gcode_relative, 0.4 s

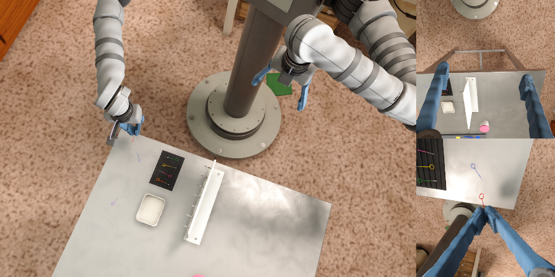R 620 -99 70, -9 8 -99, 54 -83 -12, 0. L 356 215 321, 0 0 -100, -11 99 0, 124. Camera 893 289 1243, -32 -15 -94, -59 80 8

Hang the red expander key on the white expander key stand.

T1 G91 G1 X-5.8 Y60.9 Z8.7 A14.9 B-12.5 C12.1 S0.0
